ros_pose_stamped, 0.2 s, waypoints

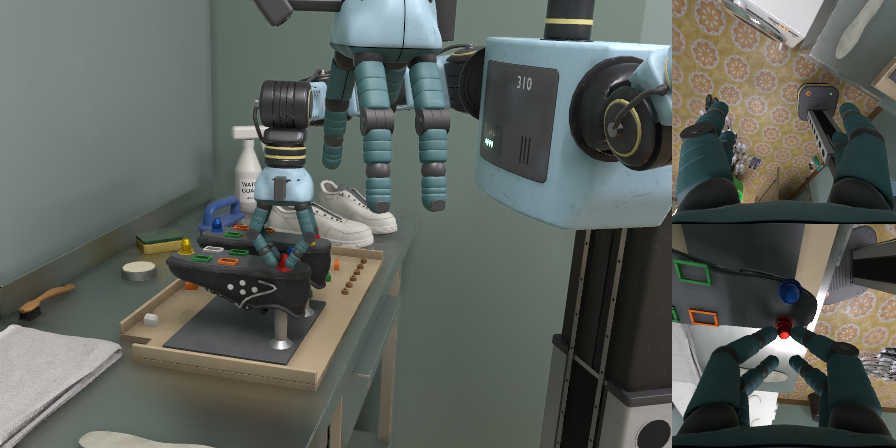R 421 -88 1080, 3 9 -100, -95 30 0, 12, tips 19 -14 131, 19 14 132, -19 14 131, -19 -14 131. L 430 389 1311, 0 0 -100, 0 -100 0, 112, tips 19 66 131, 19 -66 131, -19 -66 131, -19 66 131. Base. Camera 574 853 1413, -23 -93 -28, -97 23 3
right_pose: {position: {x: 0.4206, y: -0.0876, z: 1.0802}, orientation: {x: -0.591, y: 0.805, z: 0.027, w: 0.036}}
right_gripper: {position: 0.0122}
right_thumb: {thumb_x: 0.0188, thumb_y: -0.0140, thumb_z: 0.1311}
right_index: {index_x: 0.0186, index_y: 0.0145, index_z: 0.1316}
right_middle: {middle_x: -0.0186, middle_y: 0.0136, middle_z: 0.1309}
right_ring: {ring_x: -0.0186, ring_y: -0.0138, ring_z: 0.1308}
left_pose: {position: {x: 0.4299, y: 0.3889, z: 1.3115}, orientation: {x: 1.000, y: 0.001, z: -0.001, w: 0.001}}
left_gripper: {position: 0.1117}
left_thumb: {thumb_x: 0.0186, thumb_y: 0.0661, thumb_z: 0.1310}
left_index: {index_x: 0.0186, index_y: -0.0661, index_z: 0.1310}
left_middle: {middle_x: -0.0186, middle_y: -0.0661, middle_z: 0.1310}
left_ring: {ring_x: -0.0186, ring_y: 0.0661, ring_z: 0.1310}
base: {forward: 0.0000, left: 0.0000, turn_left: 0.000}

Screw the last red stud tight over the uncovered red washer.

right_pose: {position: {x: 0.4213, y: -0.0877, z: 1.0782}, orientation: {x: -0.584, y: 0.811, z: 0.027, w: 0.036}}
right_gripper: {position: 0.0000}
right_thumb: {thumb_x: 0.0188, thumb_y: -0.0090, thumb_z: 0.1291}
right_index: {index_x: 0.0186, index_y: 0.0050, index_z: 0.1276}
right_middle: {middle_x: -0.0186, middle_y: 0.0062, middle_z: 0.1279}
right_ring: {ring_x: -0.0186, ring_y: -0.0065, ring_z: 0.1278}
left_pose: {position: {x: 0.4300, y: 0.3889, z: 1.3113}, orientation: {x: 1.000, y: 0.001, z: -0.001, w: 0.000}}
base: {forward: -0.0001, left: -0.0001, turn_left: 0.000}
